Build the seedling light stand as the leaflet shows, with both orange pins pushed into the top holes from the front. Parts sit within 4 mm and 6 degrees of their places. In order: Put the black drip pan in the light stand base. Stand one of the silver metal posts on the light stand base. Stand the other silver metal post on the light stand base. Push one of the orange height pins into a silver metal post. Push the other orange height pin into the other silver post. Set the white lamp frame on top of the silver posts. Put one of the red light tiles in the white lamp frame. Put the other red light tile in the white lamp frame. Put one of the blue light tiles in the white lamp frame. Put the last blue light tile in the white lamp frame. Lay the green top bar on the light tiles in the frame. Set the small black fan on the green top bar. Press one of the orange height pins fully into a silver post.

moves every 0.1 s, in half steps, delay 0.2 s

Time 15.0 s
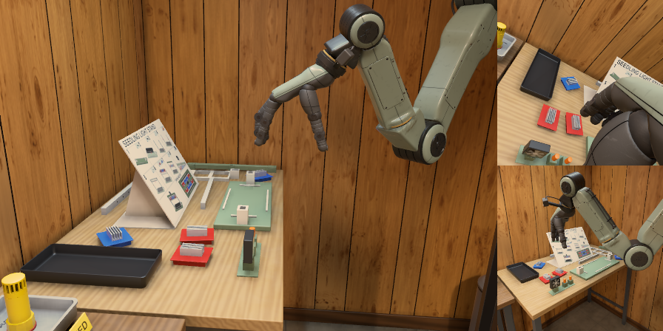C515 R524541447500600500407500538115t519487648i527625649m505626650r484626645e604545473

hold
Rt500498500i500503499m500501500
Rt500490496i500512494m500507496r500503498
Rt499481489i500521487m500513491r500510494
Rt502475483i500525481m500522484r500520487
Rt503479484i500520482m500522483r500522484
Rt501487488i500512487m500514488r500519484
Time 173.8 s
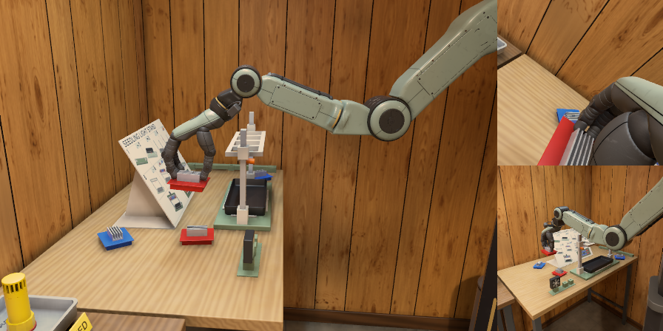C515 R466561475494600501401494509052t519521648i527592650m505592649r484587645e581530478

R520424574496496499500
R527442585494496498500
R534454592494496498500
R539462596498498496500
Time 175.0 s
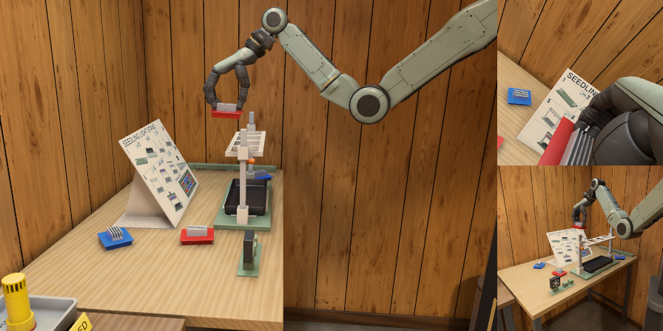C515 R489530529496600500400496506052t519521648i527592650m505592649r484587645e585528506

R533586475501500496500
R517576480
R506558492
R503532500498500499500
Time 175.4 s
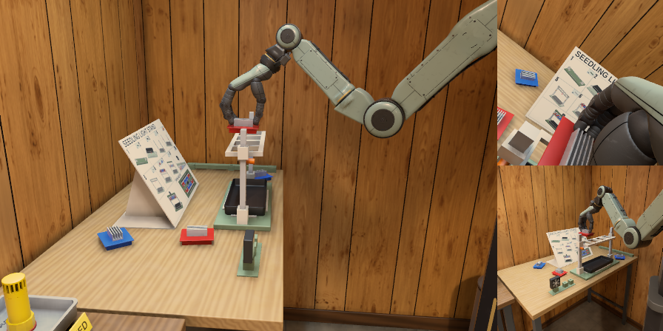C515 R499546527500600500400500507052t519521648i527592650m505592649r484587645e596538501

hold
hold
hold
hold
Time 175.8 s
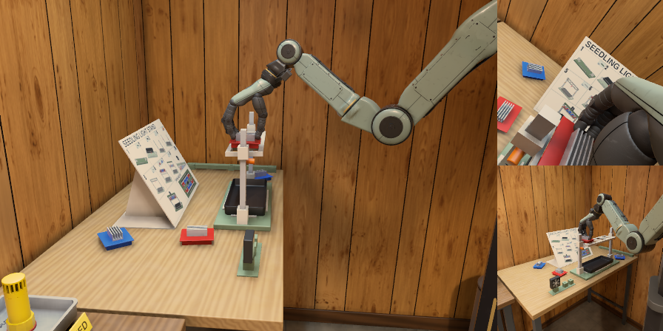C515 R500552527500600500400500507052t519521648i527592650m505592649r484587645e597539501

hold
hold
R497500500500500497500
R496500499499502494500
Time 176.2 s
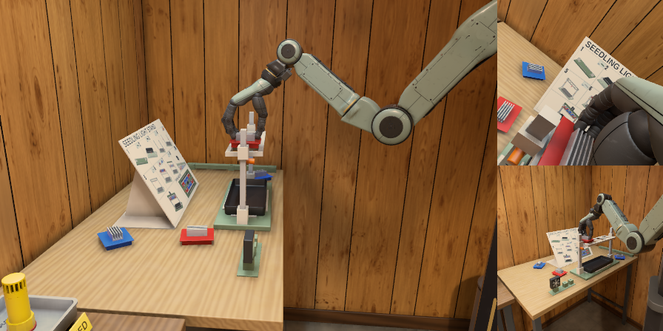C515 R500552527500600500400500507052t519521648i527592650m505592649r484587645e597539501

R496502499499502494500
R497504500499500494500
R499506502500500497500
R500508500
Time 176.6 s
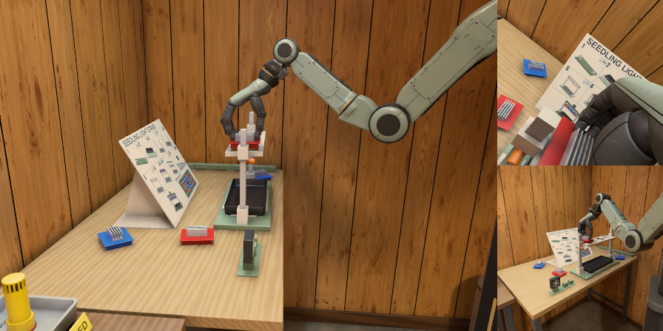C515 R499553527504600499400504507052t519521648i527592650m505592649r484587645e595538501

R501508498
R500508500
R500508500
R502508501
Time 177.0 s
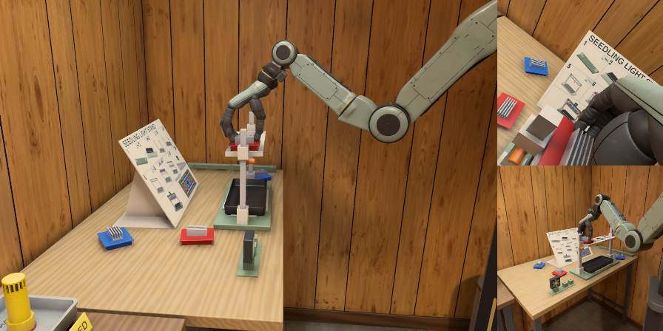C515 R499554527504600499400505508052t519521648i527592650m505592649r484587645e596538501

R502508501
R500508500
R501508498t502512498m500497500
R501506498
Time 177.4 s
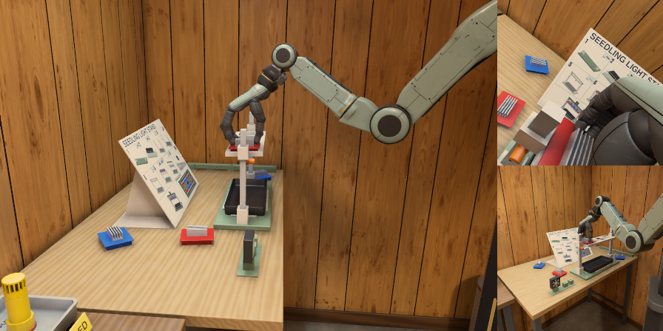C515 R499556527505600499400505508052t519521648i527592650m505592649r484587645e596539501

R500502500
hold
hold
Rt500506500i500496500m500498500
Rt499500500i500499500m500500501
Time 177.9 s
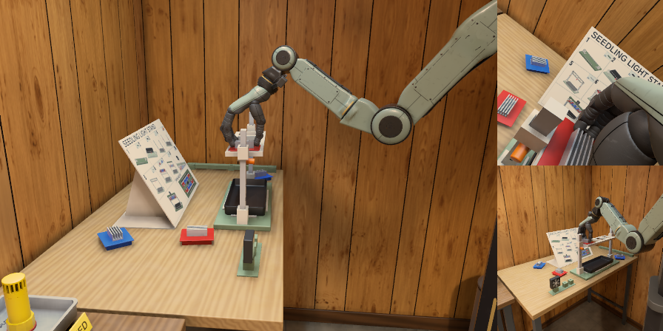C515 R499557527504600499400505508052t520522648i527592650m505593650r484587645e597539500

Rt500499500i500501500m500501500r500501500
hold
Rt501500500i500501500m500501500r500502500
Rt500499500i500501500m500502500r500502500
Rt500495500i500505500m500505500r500506500
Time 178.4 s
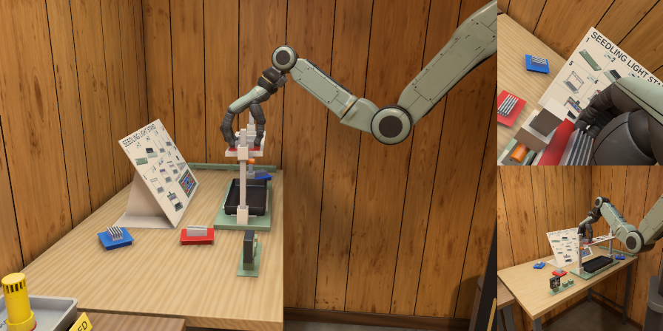C515 R499557527504600499400504508055t520520649i527593650m505594650r484588646e597539500

Rt500493500i500506500m500506500r500510500
Rm500503500r500510500
Rt500497500i500502500
hold
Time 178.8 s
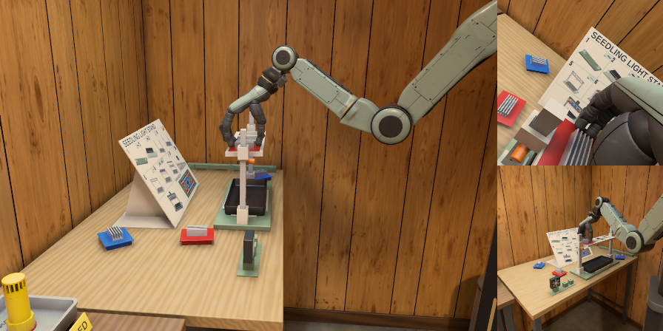C515 R499557527504600499400504508067t520514649i527599650m505599650r484597646e597539500

hold
R500488500
R500466500
R497442498t500497500i500503500m500503500r500503500
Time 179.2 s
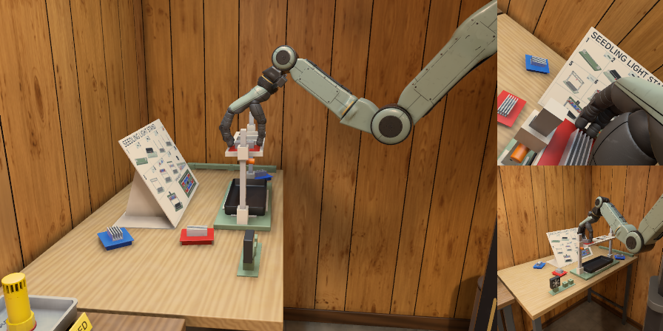C515 R499556527504600499400505508068t520513649i527599650m505599650r484600646e596539501

R489424494m500504500r500504500
R472424484501502498500t500497500
R448436469501504496500
R430460453502502497500
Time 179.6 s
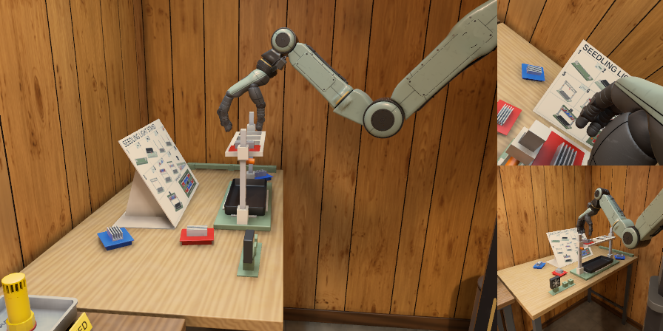C515 R496542525504600499400504508073t519510649i527602650m505602650r483603646e589533502

R423492443507502500500
R429526438510502503500
R442550440509498504500
R457570444509496504500
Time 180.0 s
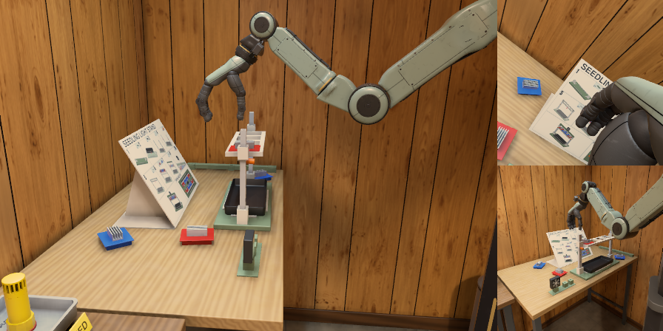C515 R480539514506600503401506511074t519510649i527602650m505603650r483604646e578525496

R468584449509496502500
R476594455507496500500
R480596460508492503500
R485598464508490503500
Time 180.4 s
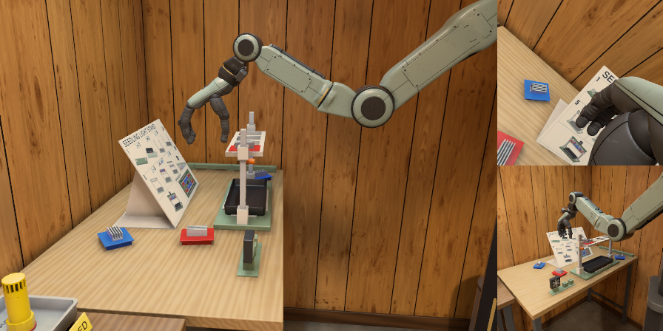C515 R472556503506599510400505508074t519510649i527602650m505603650r483604646e579527488

R491600466508488503500
R493602470508488506500
R493604472508486506500
R497602478508488506500
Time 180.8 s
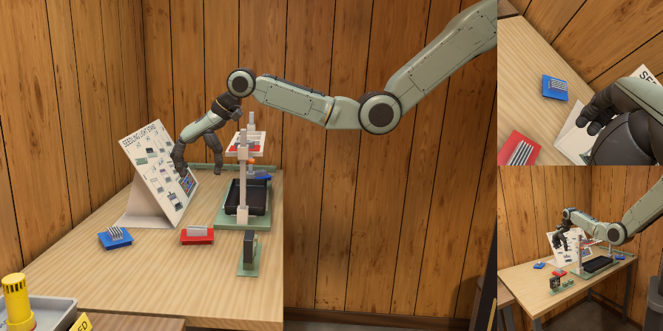C515 R468577495503599516400503500074t519510649i527602650m505603650r483604646e582530484

R497598483506490505500
R500586487
R499566494500496503500
R501542498
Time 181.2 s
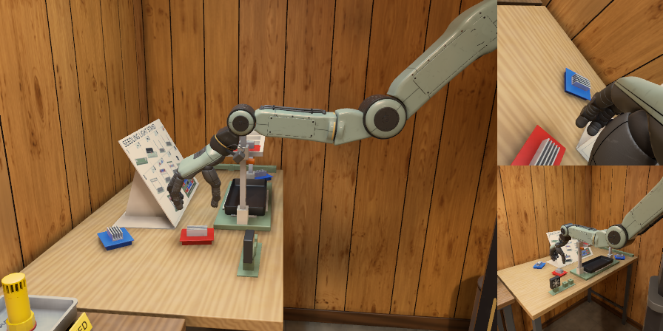C515 R467598491500598520400501493074t519510649i527602650m505603650r483604646e582531482

hold
R502504501
R502500501
hold
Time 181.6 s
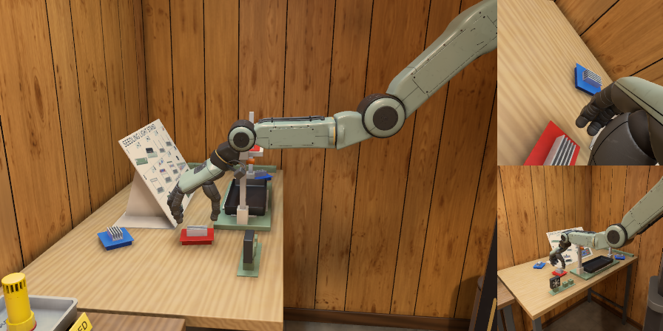C515 R467603491499598520400500492074t519510649i527602650m505603650r483604646e582531482

R502510501502500501500
R501528498
R501538498
R500538500
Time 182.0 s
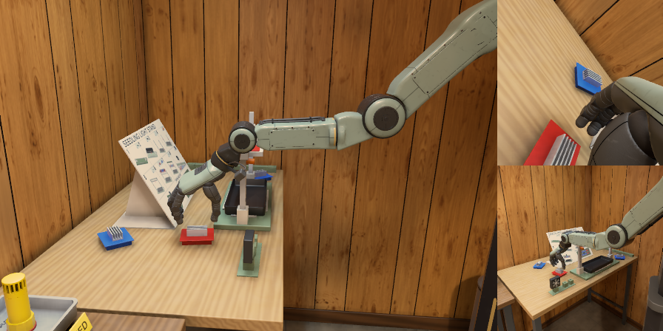C515 R467605491498598521400500492074t519510649i527602650m505603650r483604646e582531482

R502530501
hold
hold
Rt500503500i500499500m500498500r500498500
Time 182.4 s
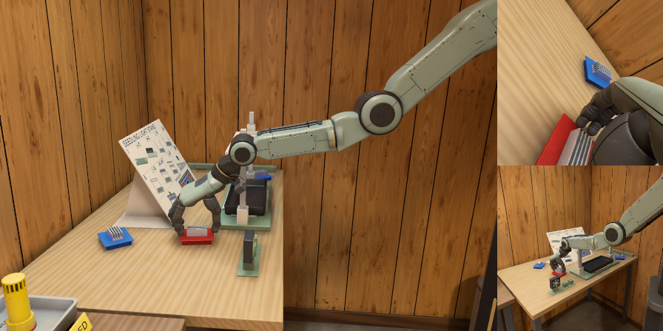C515 R467612491498598521400500492074t519510649i527602650m505603650r483604646e580529482

Rt500506500i500495500m500494500r500495500
Rt500509500i500492500m500491500r500492500
Rt500511500i500490500m500490500r500490500
Rt500511500i500489500m500489500r500489500
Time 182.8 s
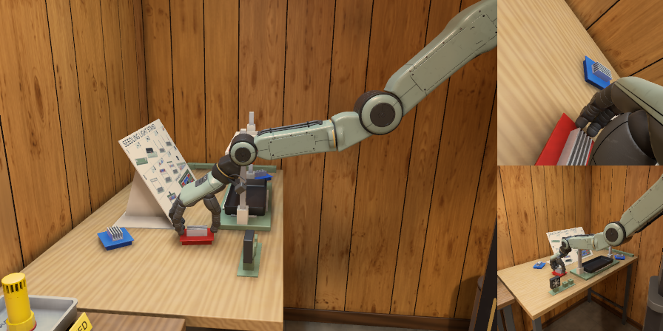C515 R467612491498598521400500492064t520515649i527598650m505598650r483599646e580529482

Rt500508500i500495500m500494500r500495500
Rt500499500i500499500m500499499r500495500
Rt500505499i500498499m500499498r500497500
Rt501510498i500495499m501497498
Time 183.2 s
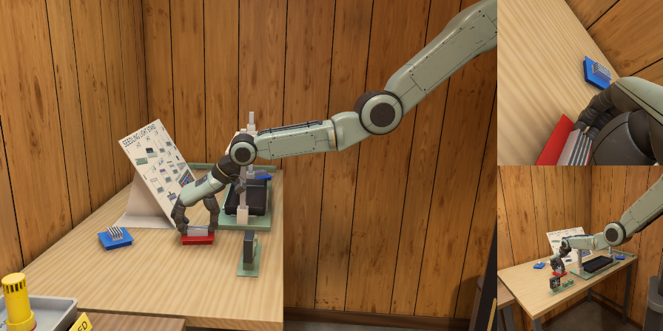C515 R467612491498598521400500492053t520519649i527592650m505591651r484590646e580529482

Rt501513498i500494499
Rt501513498i500492499m500494499r500499500
Rr500498500
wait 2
R500480500
R500458503
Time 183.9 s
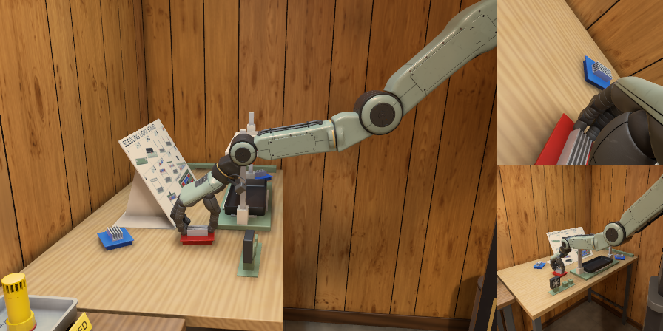C515 R467612491498598521400500492052t520521648i528591650m505591650r484585646e580529482

R498436513501500498500
R494420528
R491410543501502498500
R490412554502504497500
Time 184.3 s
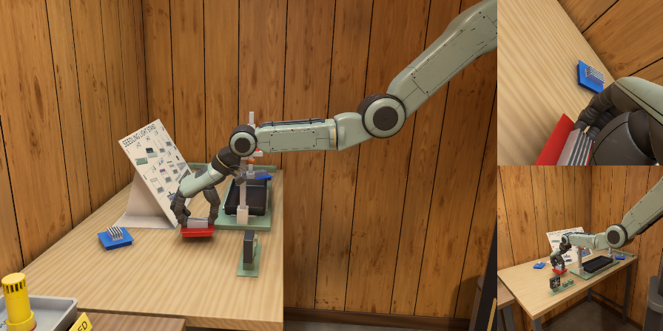C515 R467601493498598521400500492052t520521648i528591650m505591650r484585646e582531483

R488414560504504495500
R487416565504504495500
R489418569
R492420568501502498500
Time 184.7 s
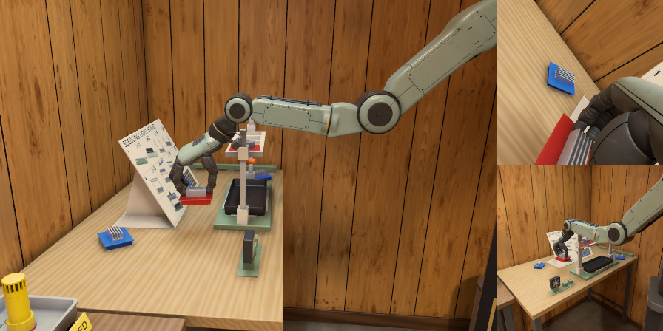C515 R465582505501597523400503494051t520521648i528591650m505591650r484585646e578527488

R498424573
R504428575500502500500
R513432580498502503500
R525438583496500505500
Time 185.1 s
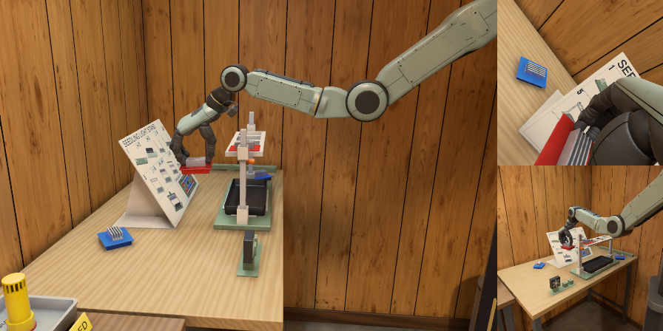C515 R464565521502597524400503495051t520521648i528591650m505591650r484585646e575521496

R536446586496500505500
R539452586499502504500
R541458585503504502500
R543462586506506499500
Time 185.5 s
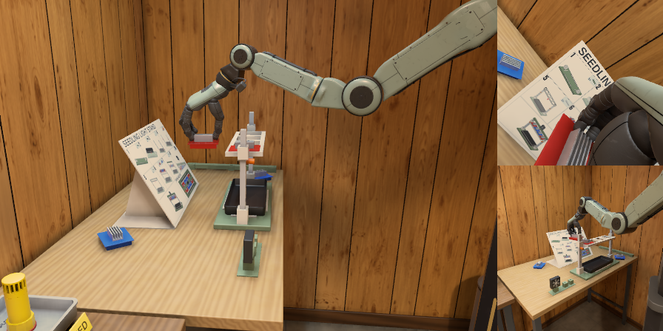C515 R470552540498598522400499496051t520521648i528591650m505591650r484585646e578521506

R544464585507508498500
R547466584507508498500
R553474586504506498500
R559482586501506498500
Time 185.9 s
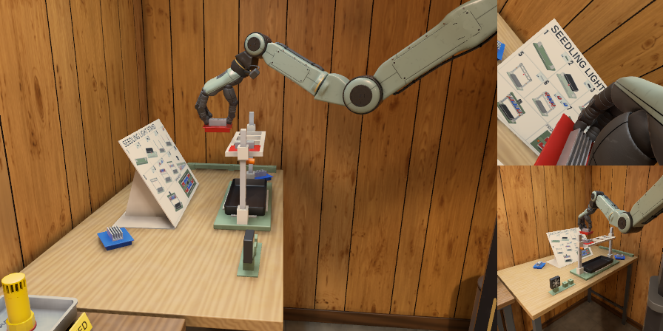C515 R479544559500597526400499501051t520521648i528591650m505591650r484585646e581520514

R563490584498506499500
R568504580494504498500
R565522570493504500500t499512498
R558540560493504500500
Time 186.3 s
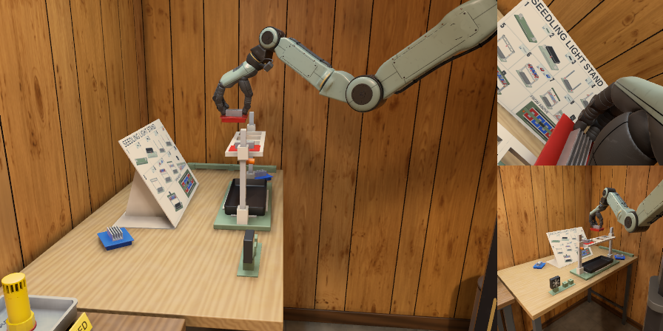C515 R493540578501597525400500505051t520521648i528591650m505591650r484585646e587521524

R539548539494502501500
R517546517
R505528504
R500506500
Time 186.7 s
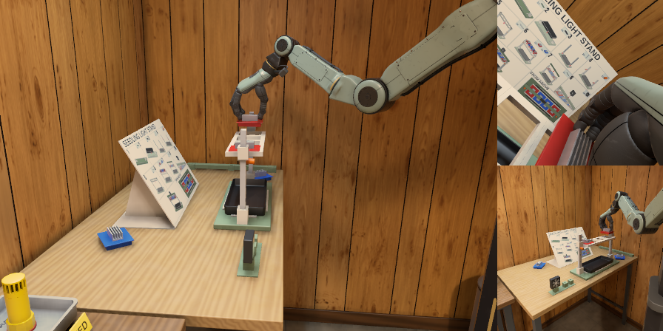C515 R503548588501598521400500506052t519521648i528591650m505591650r484585646e593523527

hold
hold
hold
hold
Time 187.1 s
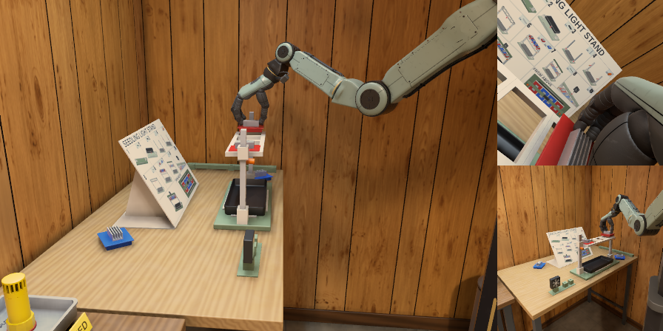C515 R504552589501598521400500507052t519521648i528591650m505591650r484585646e594525527

R498500499
R497500498500502497500
R496502499501502496500t501512499m501495500
R496502499501502496500
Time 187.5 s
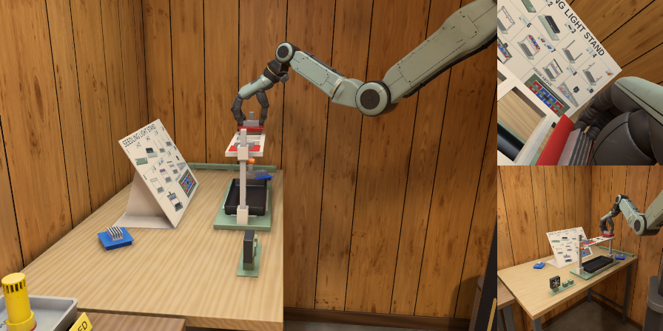C515 R504552589502598521400500507052t519521648i528591650m505591650r484585646e594524527

R496502499501502496500
R498504499
R501508498500500500500
R501510498
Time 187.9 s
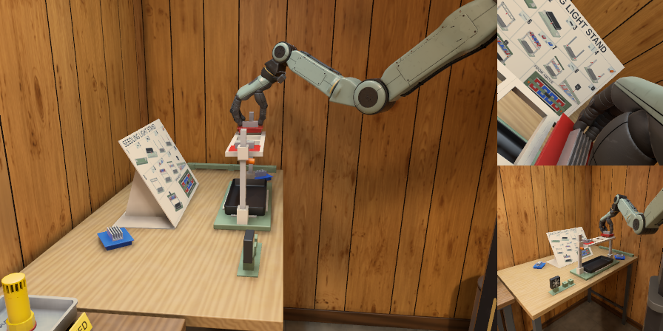C515 R503552589505598521400504508052t519521649i528591650m506591651r484585646e592523527

R500510500
R500508500
R500508500
R501508498
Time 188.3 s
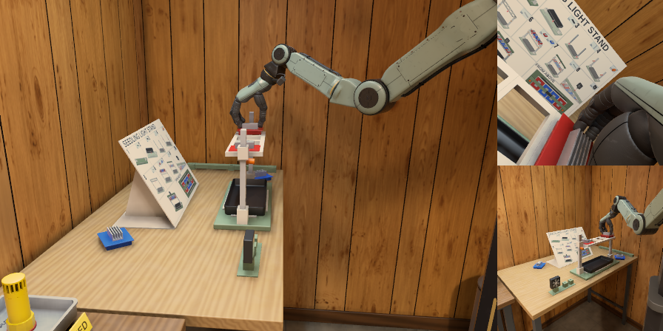C515 R503555588505598521400504508052t519521649i528591650m506591651r484585646e593524526

R501508498
R500508500t502513498i499493499
R500506500
hold
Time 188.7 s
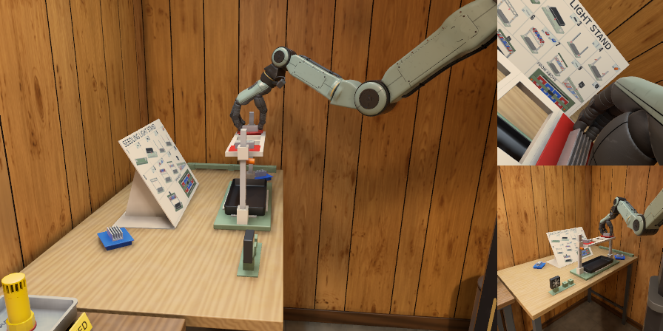C515 R503557588505598521400504508052t519521649i528591650m506591651r484585646e593524526

hold
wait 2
R503500500
hold
hold
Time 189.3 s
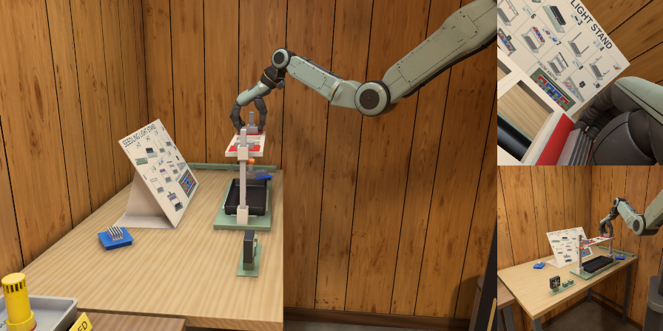C515 R503557588505598521400503508051t520521649i527591650m506591651r484585646e593525526

hold
Rt501506499i500496499m500497499
Rt499500500i500499500m500499500
Rt500499500i500501500m500501500r500501500
hold
Rt501500500i500501500m500502500r500502500
Rt500499500i500501500r500502500
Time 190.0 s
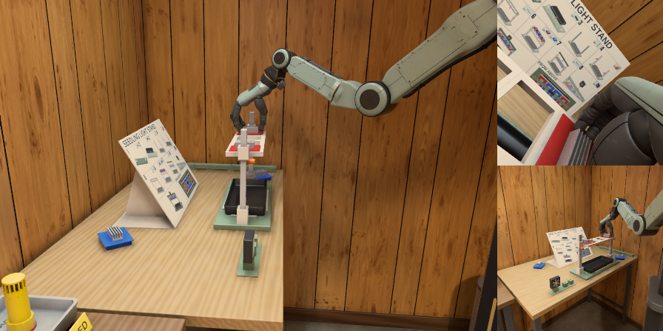C515 R503557588505598521400503508055t520519649i527592650m505593651r484586646e594525526

Rt500495500i500505500m500505500r500506500
Rt500493500i500508500m500507500r500511500
Rt500495500i500506500m500505499r500512500
Ri500502500
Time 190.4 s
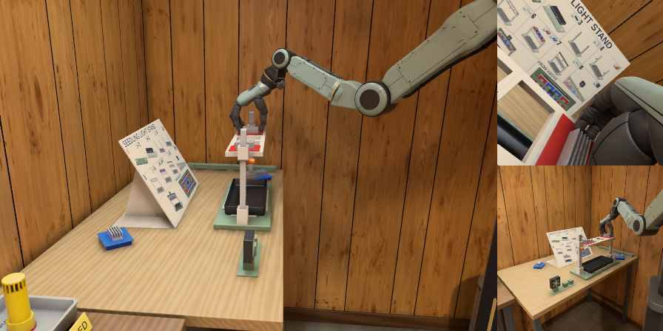C515 R503557588505598521400503508063t520515649i527597650m505597651r484592646e594525526

hold
hold
R501486498
R501464498
